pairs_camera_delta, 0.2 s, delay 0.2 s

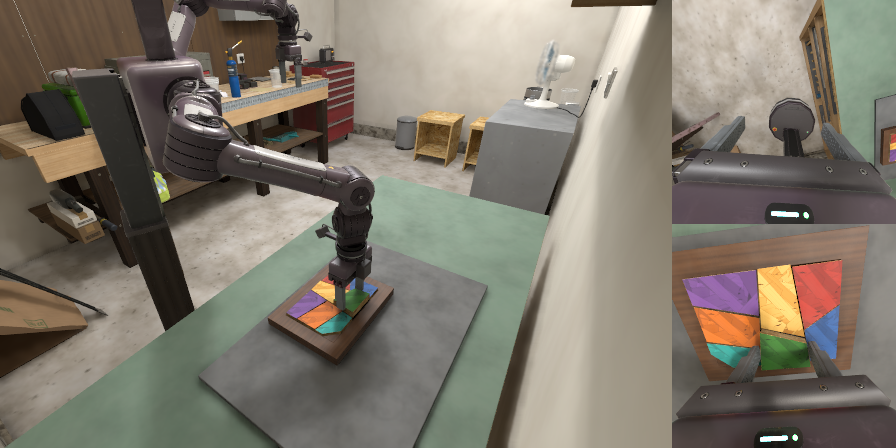R 35 170 810, 1 85 52, 59 -43 68, 69. L -168 -531 1252, 1 85 53, 55 43 -71, 110. Base. Camera 638, -1 -85 -53

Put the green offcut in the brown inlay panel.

R: position x=-1 y=+6 z=+5 rotation rx=+0.0 ry=-0.5 rz=-0.2 grip=-10 | L: position x=+0 y=+0 z=+0 rotation rx=+0.0 ry=+0.0 rz=-0.1 | base forward=+0 left=+0 turn_left=+0.0
